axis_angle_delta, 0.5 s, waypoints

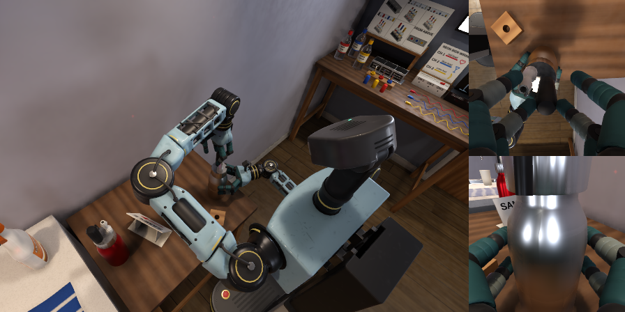R 415 23 93, 37 93 -8, 93 -37 1, 66, tips 19 -41 131, 19 42 131, -19 42 131, -19 -42 131. L 429 34 262, -1 8 -100, 100 7 -1, 48, tips 18 32 131, 19 -33 131, -19 -19 133, -19 18 133. Base. Camera 1 401 951, 43 -46 -77, -63 -77 11

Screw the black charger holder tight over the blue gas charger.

right position: 0.0 0.0 -0.2; rotation: -0.16 0.44 0.89 0.6; gripper: 5.2; thumb: 0.0 2.6 -0.4; index: -0.1 -3.8 -1.0; middle: -0.1 -3.9 -0.9; ring: -0.1 3.7 -1.0
left position: 1.6 -0.7 -0.1; rotation: -0.01 0.00 -1.00 59.2; gripper: 4.8; thumb: 0.0 0.0 0.0; index: 0.0 0.0 0.0; middle: 0.0 1.2 -0.4; ring: 0.0 -1.1 -0.3
base: 0.0 0.0 0.0
